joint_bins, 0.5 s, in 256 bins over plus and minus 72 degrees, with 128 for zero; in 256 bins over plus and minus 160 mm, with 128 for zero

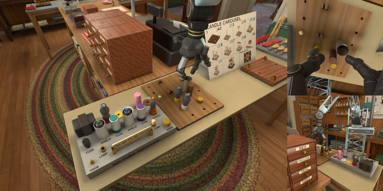R joints 17 38 -24 106 23 41 50, 588 -370 135, 0 0 -100, -24 -97 0, 53, tips 0 -39 176, 30 125 157, 0 37 178, -30 121 160. Torso joints 506. Camera 398 239 560, 44 -59 -68, -82 -58 -3

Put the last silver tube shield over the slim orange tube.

131 132 129 125 130 127 127 89 128 128 128 128 128 128 128 128 128 128 128 128 128
